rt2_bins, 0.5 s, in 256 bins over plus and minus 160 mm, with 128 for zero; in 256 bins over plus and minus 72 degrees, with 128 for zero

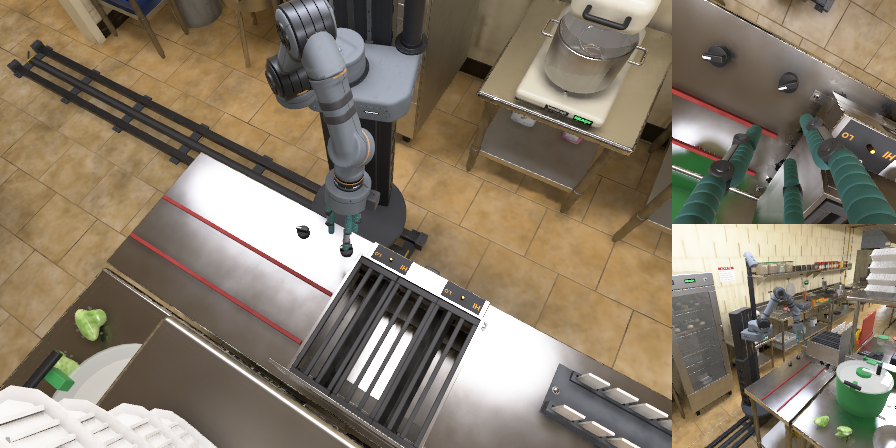R 475 105 1047, 20 -6 -98, -76 62 -20, 52. Base. Camera 921 285 2072, -41 -18 -89, -25 97 -8

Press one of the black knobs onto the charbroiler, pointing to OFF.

0 109 124 60 134 145 87 152 128 128 128
